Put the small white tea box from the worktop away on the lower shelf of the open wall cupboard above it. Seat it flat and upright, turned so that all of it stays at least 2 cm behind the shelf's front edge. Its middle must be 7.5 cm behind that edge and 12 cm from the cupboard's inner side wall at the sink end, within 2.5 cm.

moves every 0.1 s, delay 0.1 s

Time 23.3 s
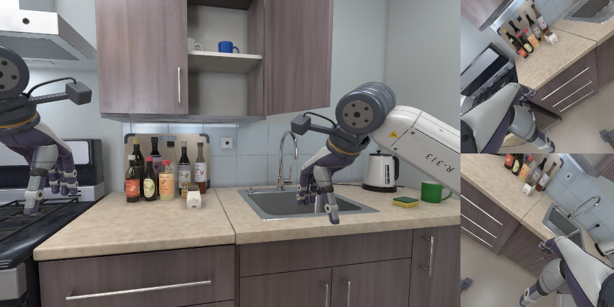C505 R544540365500600500482500598096t515488623i521606624m504606625r487607622l472604602e604539302 L420529348500600500518500402096t515512623i521394624m504394625r487393622l472396602e386527268 E489504

hold
R500499500 L500499500
R500497500e500497500 L500497500e500497500
R500493500e500493500 L500493500e500493500
R500489500e500489500 L500489500e500489500
R500486500e500486500 L500486500e500486500
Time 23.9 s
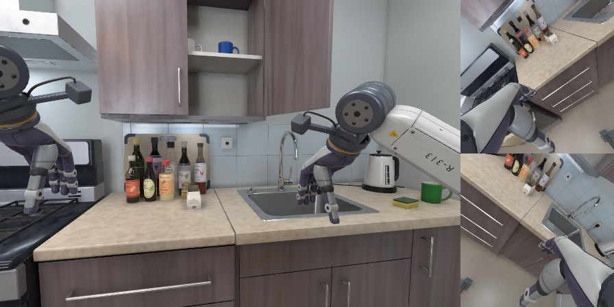C505 R544539365500600500482500598096t515488623i521606624m504606625r487607622l472604602e604539302 L420528348500600500518500402096t515512623i521394624m504394625r487393622l472396602e386527268 E489504

R500483500e500483500 L500483500e500483500
R500480500e500480500 L500480500e500480500
R500477500e499478500 L500477500e501478500
R500474499e498476500 L500474500e502476501
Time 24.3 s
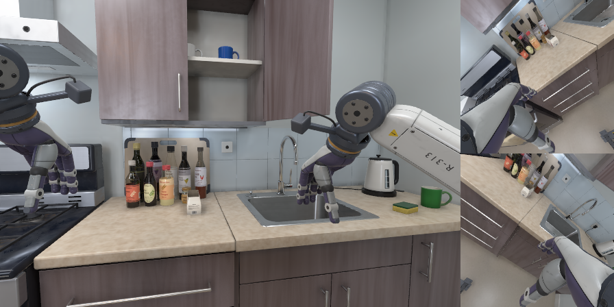C505 R544539365500600500482500598096t515488623i521606624m504606625r487607622l472604602e603539302 L420528348500600500518500402096t515512623i521394624m504394625r487393622l472396602e386527268 E489504

R500475500e499477500 L500475500e502477501
R500477500e499478500 L500477500e501478500
R500479500e500479500 L500479500e500479500
R500479500e500479500 L500479500e500479500
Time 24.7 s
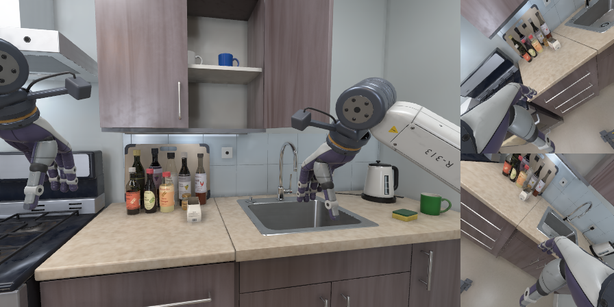C505 R544538365500600500482500598096t515488623i521606624m504606625r487607622l472604602e603537302 L420527348500600500518500402096t515512623i521394624m504394625r487393622l472396602e387526268 E489504

R500481500e501480500 L500481500e499480500
R500480500e500479500 L500480500e499479500
R500478500e500478500 L500478500e500478500
R500479500e500479500 L500479500e500479500
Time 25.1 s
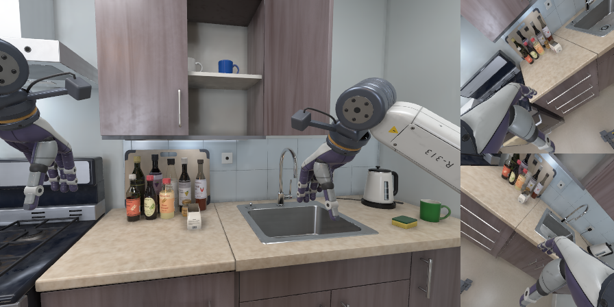C505 R544538365500600500482500598096t515488623i521606624m504606625r487607622l472604602e603537302 L420527348500600500518500402096t515512623i521394624m504394625r487393622l472396602e387526268 E489504

R500478500e500479500 L500478500e500479500
R500479500e500478500 L500479500e500478500
R500479500e500479500 L500479500e500478500
R500480500e500479500 L500480500e499479500
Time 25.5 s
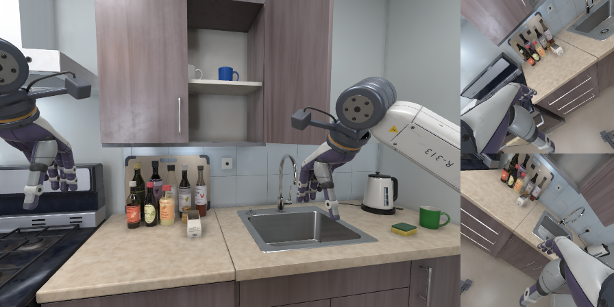C505 R544538365500600500482500598096t515488623i521606624m504606625r487607622l472604602e603537302 L420527348500600500518500402096t515512623i521394624m504394625r487393622l472396602e387526268 E489504

R500478500e500478500 L500478500e500478500
R500477500e500477500 L500477500e500478500
R500478500e500478500 L500478500e500478500
R500479500e500479500 L500479500e500479500
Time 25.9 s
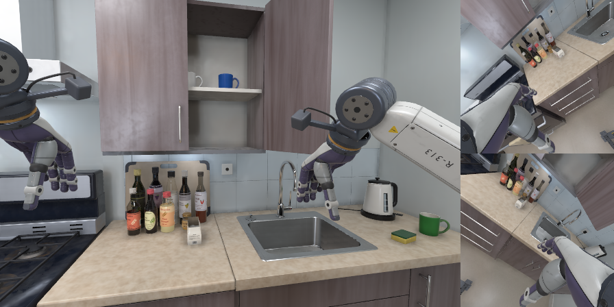C505 R544538365500600500482500598096t515488623i521606624m504606625r487607622l472604602e603537302 L420527348500600500518500402096t515512623i521394624m504394625r487393622l472396602e387525268 E489504

R500480500e500480500 L500480500e500479500
R500479500e500479500 L500478500e500479500
R500479500e500478500 L501479500e500478500
R500479500e500478500 L500479500e500479500
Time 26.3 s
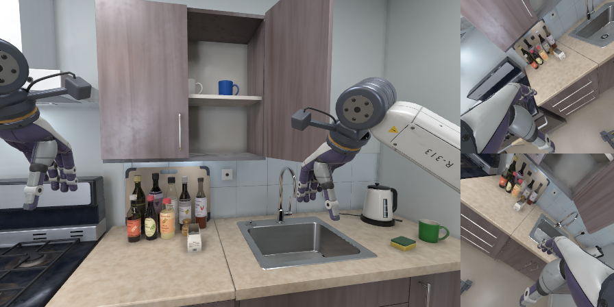C505 R544538365500600500482500598096t515488623i521606624m504606625r487607622l472604602e603538302 L420527348500600500518500402096t515512623i521394624m504394625r487393622l472396602e387527268 E489504

R500479500e500479500 L500479500e500479500
R500479500e500479500 L500479500e500479500
R500478500e499478500 L500478500e500478500
R500478500e500478500 L500478500e500478500
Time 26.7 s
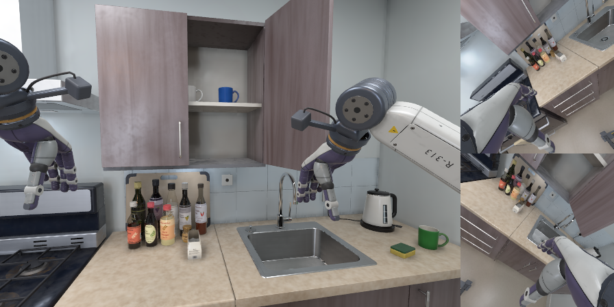C505 R544538365500600500482500598096t515488623i521606624m504606625r487607622l472604602e603538302 L420527348500600500518500402096t515512623i521394624m504394625r487393622l472396602e387527268 E489504

R500477500e500478500 L500477500e500478500
R500479500e500479500 L500479500e499479500
R500479500e500478500 L500479500e499479500
R500479500e500478500 L500479500e499478500
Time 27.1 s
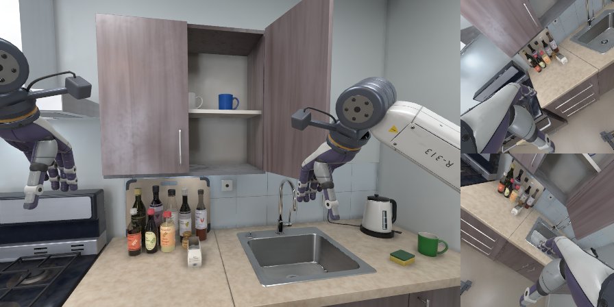C505 R544538365500600500482500598096t515488623i521606624m504606625r487607622l472604602e603538302 L420527348500600500518500402096t515512623i521394624m504394625r487393622l472396602e387527268 E489504

R500477500e500477500 L500477500e500477500
R500476500e499477500 L500476500e501476500
R500477500e500478500 L500478500e500478500
R500479500e500478500 L500479500e499479500
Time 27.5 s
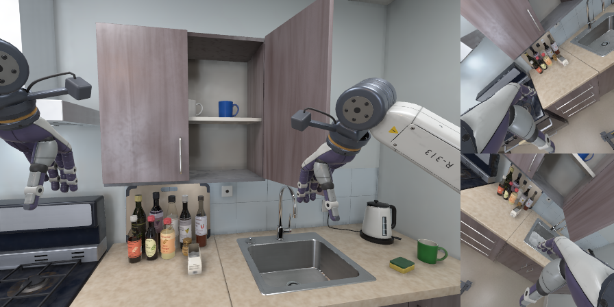C505 R544538365500600500482500598096t515488623i521606624m504606625r487607622l472604602e603538302 L420527348500600500518500402096t515512623i521394624m504394625r487393622l472396602e387527268 E489504

R500478500e500478500 L500478500e499478500
R500478500e500478500 L500478500e500478500
R500479500e500478500 L500479500e500478500
R500479500e500478500 L500479500e500478500
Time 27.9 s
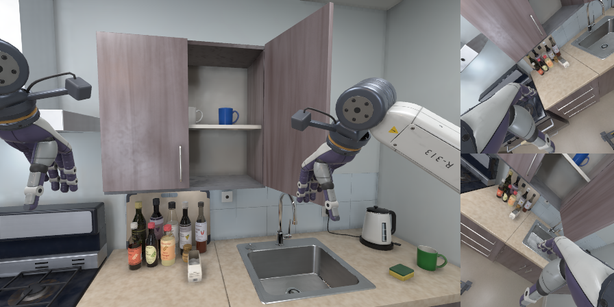C505 R544538365500600500482500598096t515488623i521606624m504606625r487607622l472604602e603538302 L420527348500600500518500402096t515512623i521394624m504394625r487393622l472396602e387527268 E489504

R500480500e501479500 L500480500e499479500
R500483500e502480500 L500482500e497480499
R500487500e502484500 L500487500e497484499
R500490500e501489500 L500491500e499489499
